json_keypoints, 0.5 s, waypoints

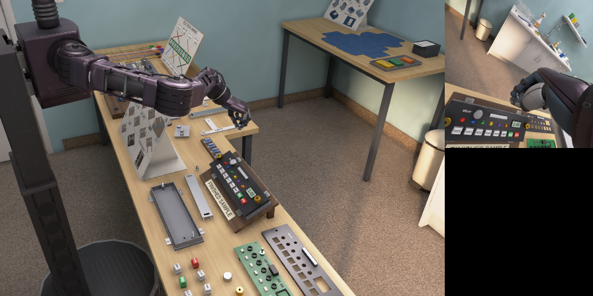R 526 -296 1037, 5 -3 -100, 88 -47 5, 1, tips 13 33 104, 21 45 106, 5 48 105, -8 33 49, -17 32 45. Base. Camera -133 -1247 1707, 44 71 -55, 85 -53 0
{"arm": {"points": [520.9, -293.3, 1157.3, 517.0, -291.4, 1036.9, 535.9, -301.5, 1038.1], "thumb": [13.0, 32.6, 104.1], "index": [20.7, 45.0, 105.8], "middle": [4.7, 48.2, 105.1], "ring": [-7.9, 33.4, 48.9], "little": [-17.0, 31.9, 45.2]}, "base": [0.0, 0.0, 0.000]}

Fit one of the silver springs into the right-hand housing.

{"arm": {"points": [521.6, -292.4, 1157.1, 518.4, -290.9, 1036.8, 536.0, -300.4, 1037.8], "thumb": [13.6, 41.3, 100.8], "index": [19.0, 40.3, 103.6], "middle": [5.2, 43.5, 103.4], "ring": [-8.1, 33.6, 48.8], "little": [-17.2, 32.7, 45.0]}, "base": [0.5, 108.0, 0.271]}
